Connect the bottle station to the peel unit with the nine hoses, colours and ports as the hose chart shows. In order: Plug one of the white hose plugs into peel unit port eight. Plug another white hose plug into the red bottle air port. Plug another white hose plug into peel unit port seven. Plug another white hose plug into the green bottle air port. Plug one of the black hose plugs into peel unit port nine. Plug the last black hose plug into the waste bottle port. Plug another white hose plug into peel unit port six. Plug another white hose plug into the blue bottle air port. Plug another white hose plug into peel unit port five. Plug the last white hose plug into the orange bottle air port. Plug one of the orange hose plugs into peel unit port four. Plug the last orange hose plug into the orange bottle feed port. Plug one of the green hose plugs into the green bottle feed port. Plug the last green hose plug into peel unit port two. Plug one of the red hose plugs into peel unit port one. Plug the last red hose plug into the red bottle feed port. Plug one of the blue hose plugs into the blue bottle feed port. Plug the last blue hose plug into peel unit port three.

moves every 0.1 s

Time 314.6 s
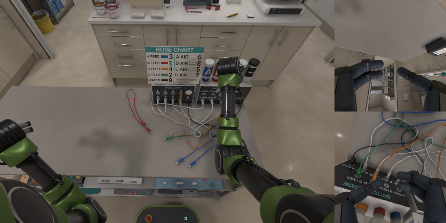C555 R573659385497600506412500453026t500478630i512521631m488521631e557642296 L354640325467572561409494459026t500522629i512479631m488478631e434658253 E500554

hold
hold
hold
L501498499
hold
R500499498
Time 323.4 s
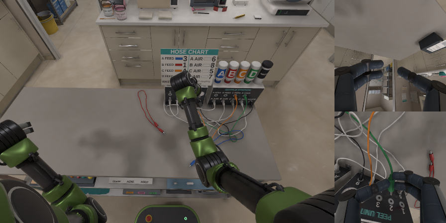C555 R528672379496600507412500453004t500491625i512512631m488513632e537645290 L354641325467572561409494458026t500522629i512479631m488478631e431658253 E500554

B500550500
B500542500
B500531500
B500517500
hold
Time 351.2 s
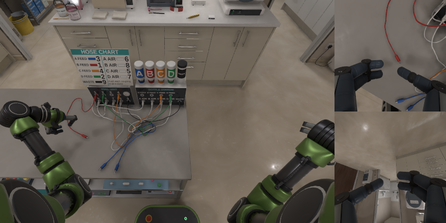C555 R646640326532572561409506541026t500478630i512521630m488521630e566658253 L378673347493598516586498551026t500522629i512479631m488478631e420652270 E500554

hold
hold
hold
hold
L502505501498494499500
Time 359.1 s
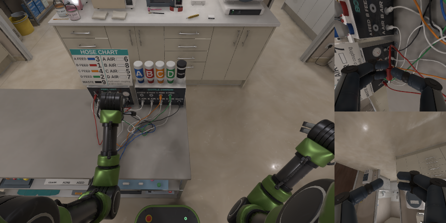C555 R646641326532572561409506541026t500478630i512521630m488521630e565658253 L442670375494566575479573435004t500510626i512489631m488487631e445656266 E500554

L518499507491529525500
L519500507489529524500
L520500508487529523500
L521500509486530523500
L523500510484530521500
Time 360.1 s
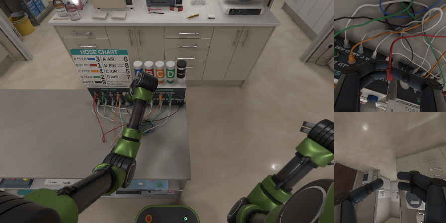C555 R645641326532572561409506541026t500478630i512521630m488521630e565658253 L464672384500594534404510474004t500509626i512489631m488487631e457646289 E500554

L531509517474523507500
L529512518476521505500
L523515518484520503500
L519518518492520501500
L511521516498515500500
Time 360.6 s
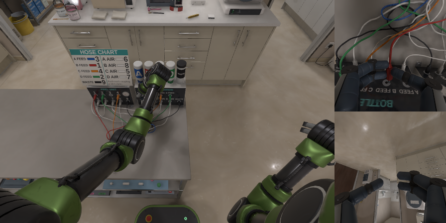C555 R645641325532572561409506541026t500478630i512521630m488521630e565658252 L475679392500600507400499505004t500509626i512489631m488487631e465632305 E500554

L505520514
L501513509501503499500
L499506504
L499501501
hold
hold
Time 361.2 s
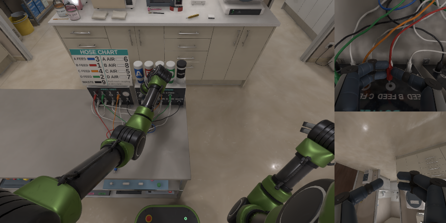C555 R645641325532572561409506541026t500478630i512521630m488521630e565658252 L476684395501600507400500510004t500509626i512489631m488487631e466630307 E500554

hold
hold
L498499499
hold
hold
L498499499
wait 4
L499499502499500500500
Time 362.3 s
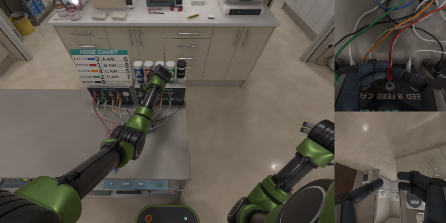C555 R645641325532572561409506541026t500478630i512521630m488521630e565658252 L476684395501600507400500510004t500509626i512489631m488487631e466630307 E500554

L499499506
L498498508499500500500
L498499508
L499498507
L499499507
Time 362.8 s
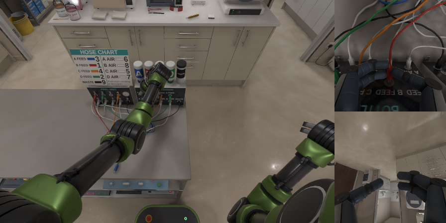C555 R645641325532572561409506541026t500478630i512521630m488521630e565658252 L476684398501600506400500510004t500509626i512489631m488487631e466626311 E500554

L499498508
L499499511
L499499511
L500498513
L500498513
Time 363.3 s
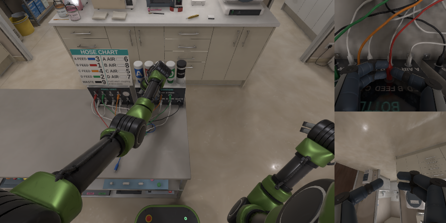C555 R645641326532572561409506541026t500478630i512521630m488521630e565658254 L476684402500600506400500510004t500509626i512489631m488487631e467621316 E500554

L499499511
hold
L499499509
L499499505
L499499502
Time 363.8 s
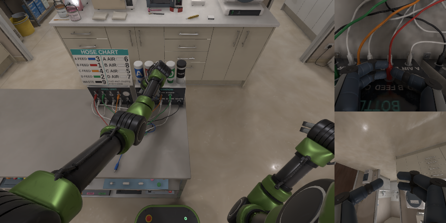C555 R645641327532572562409506541026t500478630i512521630m488521630e565658254 L476684403500600506400500510004t500509625i512489631m488487631e467620317 E500554

L499499498
L499499496
L499499496
hold
hold
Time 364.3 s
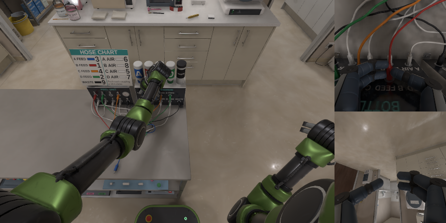C555 R645641326532572561409506541026t500478630i512521630m488521630e565658252 L476683401501600506400500509004t500509625i512489631m488487631e467623313 E500554

hold
hold
R499498499500506500500 L499498498t500486491
R498498499500513499500 L499498499t500492495i500510493m500511493
R497499500499520499500 L499496499t500503501i500499498m500500497
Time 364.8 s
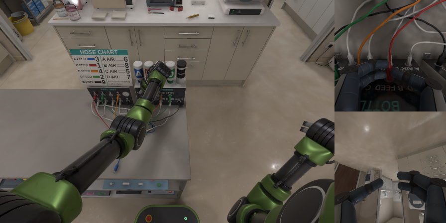C555 R645641325536572559412506547026t500478630i512521630m488521630e565658253 L476683401501600506400500510004t500509626i512489631m488487631e467623313 E500554

R497499500498524499500 L499492498t500512504i500491500m500493499
R497499500498527500500 L496480493500499500500t500513504i500490500m500492499
R498499501498529500500 L490469486501498500500t500511503i500491500m500492500
R498499501498529500500 L476464476504497500500t500505501i500496500m500496500
R498498501498527499500 L460467467507495500500t500501500
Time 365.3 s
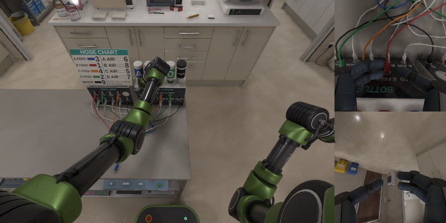C555 R645641325556573538437508577026t500478630i512521630m488521630e567656261 L473674397500600508400500508026t500523630i512479630m488479630e465628309 E500554

R497498500499524500500 L446474461508494500500
R497498500499520500500 L438479459509493500500
R498499500499513500500 L435482459510492501500
L434483459510492501500
L435484459510492502500
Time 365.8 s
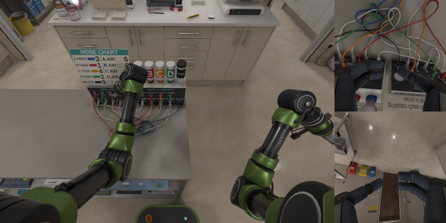C555 R645641326565573521460510591026t500478630i512521630m488521630e570654269 L448664381499597522400499497027t500523629i512479630m488479630e453645291 E500554

L435484459510492502500
L435484459510492502500
L435484460510492502500
L435484460510492503500
L436484460510492503500
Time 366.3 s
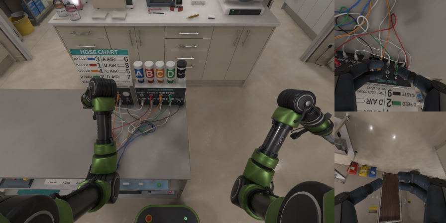C555 R645641326565573521460510591026t500478630i512521630m488521630e570654270 L419657364493593537401498485027t500523629i512479630m488479630e443654274 E500554

L436484460510492504500
L437484460510492504500
L437484460510492504500
L437484460510492504500
L436484460510492504500
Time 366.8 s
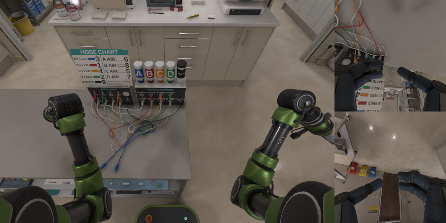C555 R645641326565573521460510591026t500478630i512521630m488521630e570654270 L391650348484585549404497474027t500523629i512479630m488479630e439657261 E500554

L437484461510492505500
L439484462509492505500
L443485464509493505500
L449487467508494504500
L457489472507495504500
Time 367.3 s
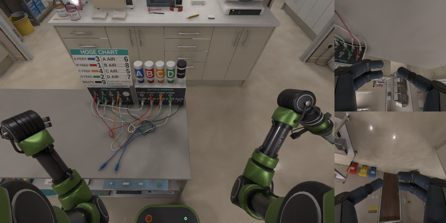C555 R645641326565573521460510591026t500478630i512521630m488521630e570654270 L365644332473577559407496463027t500523629i512479630m488479630e436658254 E500554

L466490478505495503500
L474493483504496503500
L484495489
hold
L498499498
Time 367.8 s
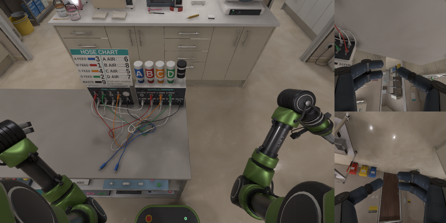C555 R645641326565573521460510591026t500478630i512521630m488521630e570654270 L354641325468572561409495459027t500523629i512479630m488479630e434658253 E500554

hold
hold
hold
hold
R500499498 L501500499
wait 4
B500504500
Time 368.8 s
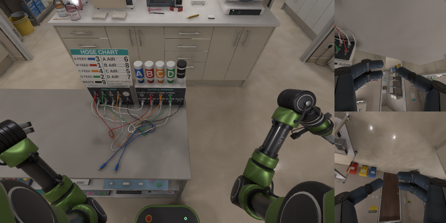C555 R645641326565573521460510591026t500478630i512521630m488521630e570654270 L354641326468572561409495458027t500523629i512479630m488479630e434658253 E500554

B500512500
R499499499 B500522500
B500531500
B500539500
B500546500
